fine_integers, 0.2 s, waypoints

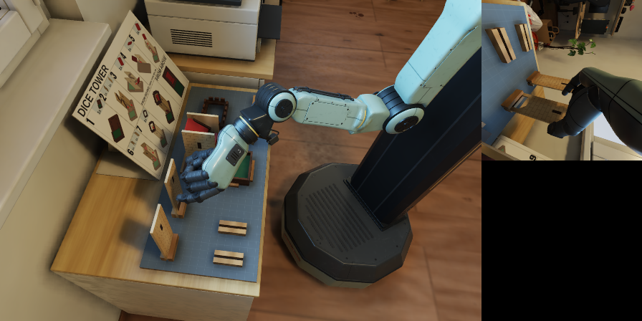R 667 -79 899, 70 -45 -56, 54 84 0, 53, tips 19 7 149, 19 106 150, 8 52 90, -13 48 80. Base. Camera 735 295 1527, -26 -49 -83, -90 44 3
66734,-7945,89909,6117,20998,-3261,5308,1950,685,14895,1930,10581,15030,798,5224,8965,-1333,4821,7964,0,0,0

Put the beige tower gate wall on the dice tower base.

66737,-7947,88100,6114,21004,-3268,5301,1948,658,14891,1930,10600,15029,800,5226,8976,-1336,4837,7896,-1,2,1
